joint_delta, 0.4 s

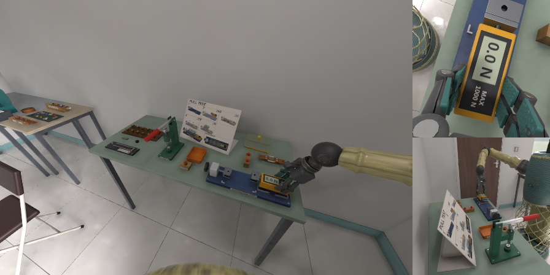R joints 133 67 40 129 -77 -53 -28, 587 -267 87, 14 33 -93, 98 -20 7, 56. Torso joints 599. Base. Camera 138 13 624, 81 13 -57, 16 -99 0

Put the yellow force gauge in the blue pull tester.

R499506496505485508503490 B500500500
